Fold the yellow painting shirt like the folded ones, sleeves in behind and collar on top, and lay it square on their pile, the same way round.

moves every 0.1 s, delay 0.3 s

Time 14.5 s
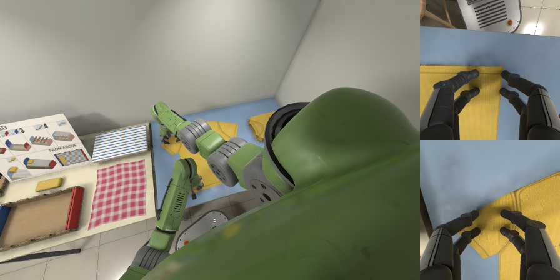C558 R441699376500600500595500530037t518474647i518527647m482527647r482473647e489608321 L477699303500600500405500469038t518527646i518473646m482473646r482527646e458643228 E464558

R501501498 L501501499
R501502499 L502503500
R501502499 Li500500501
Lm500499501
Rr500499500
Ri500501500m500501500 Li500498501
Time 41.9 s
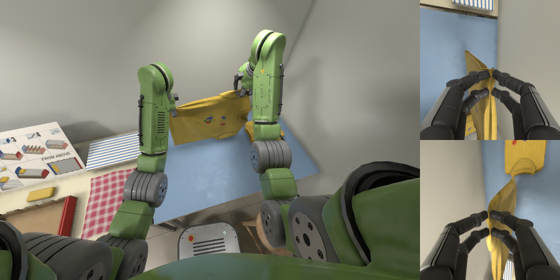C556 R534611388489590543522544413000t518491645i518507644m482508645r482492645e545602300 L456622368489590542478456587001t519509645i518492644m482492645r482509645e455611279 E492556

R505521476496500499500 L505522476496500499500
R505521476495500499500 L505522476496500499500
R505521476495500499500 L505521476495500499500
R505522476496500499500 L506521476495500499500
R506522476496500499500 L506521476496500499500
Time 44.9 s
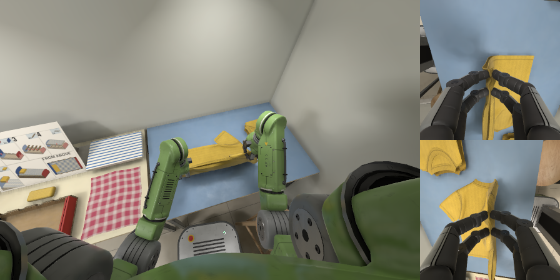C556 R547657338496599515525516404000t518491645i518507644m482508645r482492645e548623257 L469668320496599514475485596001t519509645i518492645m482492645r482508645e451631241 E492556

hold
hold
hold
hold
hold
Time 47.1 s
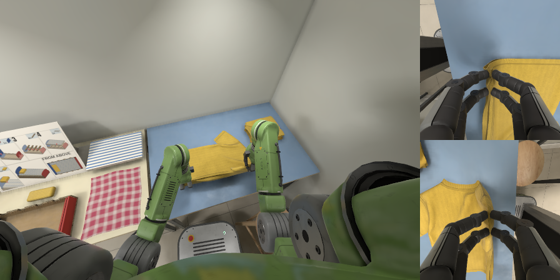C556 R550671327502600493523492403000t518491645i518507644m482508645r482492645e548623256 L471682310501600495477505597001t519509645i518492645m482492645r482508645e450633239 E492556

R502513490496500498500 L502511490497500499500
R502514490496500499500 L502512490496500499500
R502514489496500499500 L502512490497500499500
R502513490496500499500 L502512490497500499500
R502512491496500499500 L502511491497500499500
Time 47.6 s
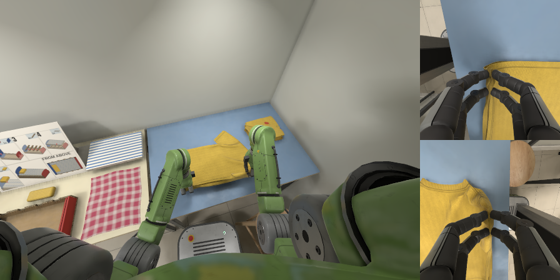C556 R551679322504599484523484404000t518491645i518507644m482508645r482492645e548624255 L473688305503599489477512597001t519509645i518492645m482492645r482508645e450634238 E492556

R502510492496501499500 L502509492497500499500
R502508494 L501507493
R501506496499500499500 L501505495
hold
R499499500500500500500 L500500500
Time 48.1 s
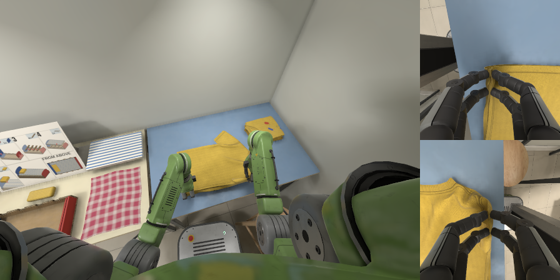C556 R552685317506597478522477405000t518491645i518507644m482508645r482492645e548626254 L474694301504599484477517596001t519509645i518492645m482492645r482508645e450635237 E492556

R498496504501500501500m500468479 L499498503
R498494508502500501500 L498497505501500500500
R497493512504500501500 L498497507502500500500
R496493514504500501500 L498496508502500500500
R496494514504500501500 L497497508503500501500
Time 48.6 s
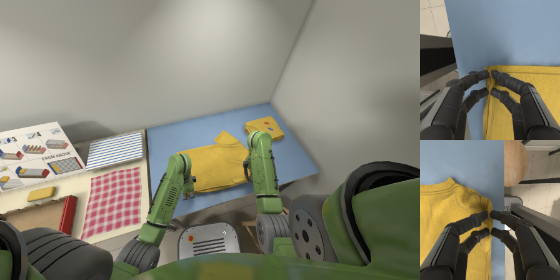C556 R552684319505598479522478405000t518491645i518507644m482508645r482492645e548626256 L474694302504599484477516596001t519509645i518492645m482492645r482508645e450636237 E492556

R496496513504500501500 L497498507503500501500
R496498514505500501500 L498499506503500501500
R497502514504500501500 L498500506503500501500
R496504514504500501500 L499501506504501501500
R496506514505500501500 L499501506504500501500
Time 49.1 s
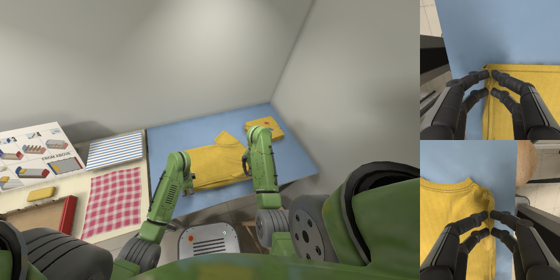C556 R550682327504599486523485404000t518491645i518507644m482508645r482492645e547627259 L472693306503599489477511597001t519509645i518492645m482492645r482508645e450636239 E492556

R496507514505500501500 L498501505504500501500
R497508514504500501500 L498502505503500501500
R497509512504500501500 L498503504503500500500
R497509510504500501500e500510503 L499502504503500500500e500500499
R497509508504500501500e500507501 L499502502e500501499
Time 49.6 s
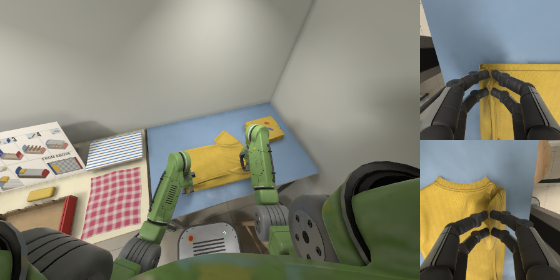C556 R548686335502600493523493403000t518491645i518507644m482508645r482492645e547630263 L471694309501600495477505597001t519509645i518492645m482492645r482508645e450637238 E492556

R497510507503500501500e500507503 L499503502502500501500e500500500
R498510506e500503502 L499503502e500501500
R499510505502500500500 L499503501
R499509504502500500500 L499502501501500500500
R499508503502500500500 L499502501
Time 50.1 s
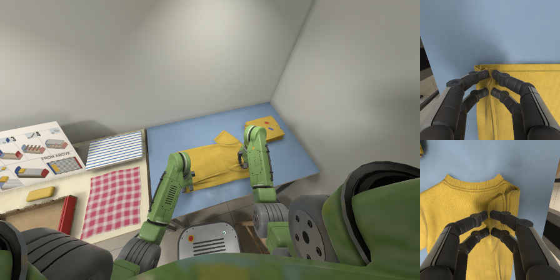C556 R547690340500600498523498403000t518491645i518507644m482508645r482492645e547632264 L471695311500600499477501597001t519509645i518492645m482492645r482508645e450636238 E492556

R499506501 L500501500501500500500
R500503500
hold
R500500499
hold
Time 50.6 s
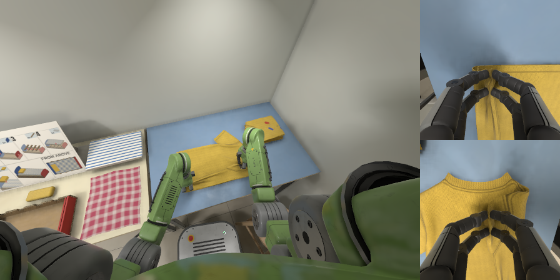C556 R546694342500600500523500403000t518491645i518507644m482508645r482492645e547633265 L471696312500600500476500597001t519509645i518492645m482492645r482508645e450636238 E492556

hold
hold
hold
L500500500
L501500500
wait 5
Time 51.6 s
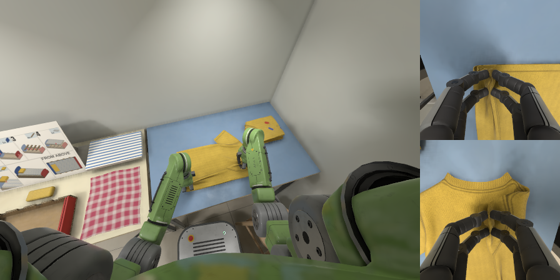C556 R546694342500600500523500403000t518491645i518507644m482508645r482492644e547633265 L471696312500600500477500597001t519509645i518492645m482492645r482508645e450636238 E492556

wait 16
R500501501m500469480r500531480 L499500500t499477487i500532479m500532479r500468479
R500502502t501515492i500478488m500478488r500523488 L499501502t499484492i500523487m500523487r500477487
R499502502t501503499i500495498m500494498r500506498 L499501502t499497498i500506497m500506497r500494497
R499501502t501495502i500507502m500506502r500494502 L499501502t499505501i500494501m500495501r500506501
R499500502t501492502i500511503m500510502r500490502 L499501502t500508502i500491502m500491502r500509502
R499500502t500494501m500508501 L499500502
R499500502t500494500i500508501m500508501r500492501 L500499502t500506500i500492501m500492501r500508501
R499499503t500498500i500502500m500502500r500498500 L500499502t500502500i500497500m500497500r500503500
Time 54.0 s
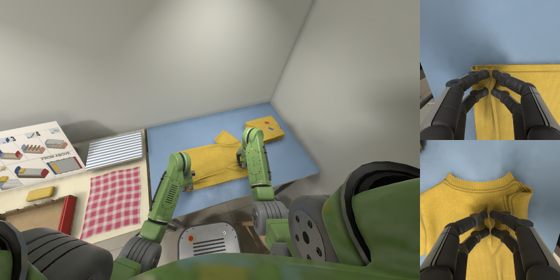C556 R546695343500600500523500403005t518488646i518509645m482510646r482490646e547633266 L471696313500600500477500597007t518512646i518489645m482489645r482511646e450637239 E492556

R499499503t500496500i500505500m500505500r500496500 L499500502t500504500i500495500m500496500r500504500
R499499502t500498500i500502500m500502500r500498500 L499500502t500502500i500498500m500498500r500502500
R499500502t500495500i500505500m500506500r500495500 L499500502t500505500i500495500m500495500r500505500
R499500502t500498500i500502500m500502500r500498500 L499499502t500502500i500498500m500498500r500502500
R499499502t500495500i500506500m500505500r500495500 L499499502t500505500i500495500m500495500r500505500
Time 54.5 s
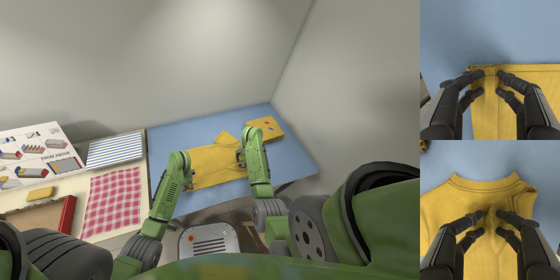C556 R546695345500600500523500403024t518480647i518520647m482520647r482480647e547633268 L470697315500600500477500597024t519520647i518480647m482480647r482520647e451637241 E492556

R500499502t500498500i500502500m500502500r500498500 L499499502t500502500i500498500m500498500r500502500
R500499502t500495500i500506500m500506500r500494500 L499500502t500505500i500494500m500494500r500506500
R499500502t500496500 L499500502
hold
R500499500 L500499500
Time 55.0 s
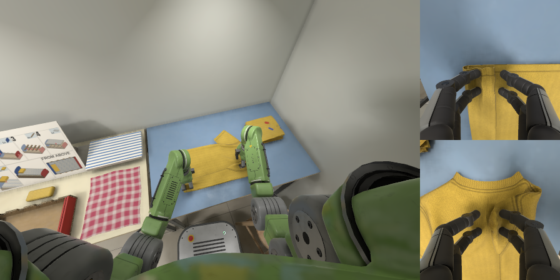C556 R545695346500600500523500403034t518475647i518525647m482525647r482475647e547633269 L470697316500600500477500597034t519525647i518475647m482475647r482525647e451637242 E492556

hold
hold
R500496499 L500497499
R499493500 L500494499
R499488501 L500489500
R499483501 L499485502
